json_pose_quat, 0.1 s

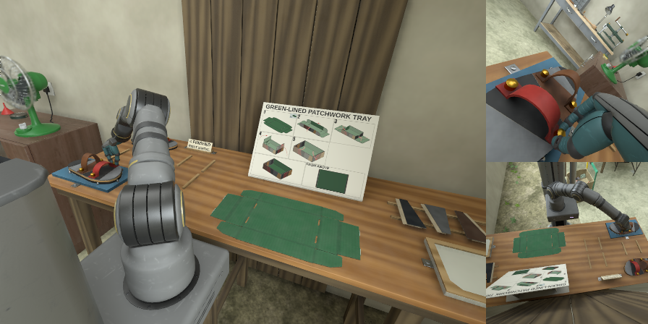R 404 495 46, 1 0 -100, 1 100 0, 4, tips 14 28 104, 13 51 106, 5 38 53. Base. Camera -203 -263 486, 84 31 -45, 36 -93 3
{"arm": {"position": [0.404, 0.495, 0.046], "rotation": [0.003, 0.005, 1.000, -0.001], "gripper": 0.004, "thumb": [0.014, 0.028, 0.104], "index": [0.013, 0.051, 0.106], "middle": [0.005, 0.038, 0.053]}, "base": [0.000, 0.000, 0.000]}

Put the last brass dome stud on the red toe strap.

{"arm": {"gripper": 0.005, "thumb": [0.014, 0.027, 0.104], "index": [0.012, 0.053, 0.106]}}
